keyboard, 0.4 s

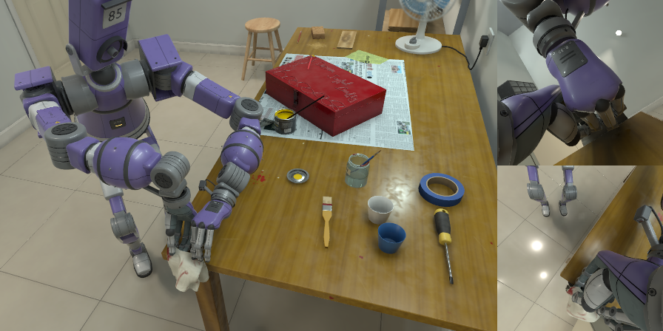R -227 740 591, -18 76 -63, 24 65 72, 0, tips 15 33 123, 21 49 124, 4 47 125, -12 44 120. L -169 733 566, -25 74 -63, 24 68 70, 0, tips 21 -33 123, 21 -48 125, 5 -45 125, -13 -47 122. Camera 767, -4 63 77, 100 6 0

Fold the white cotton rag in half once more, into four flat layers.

R> d17 f4 w54 i6 l2 L> d17 f5 w54 i6 l2
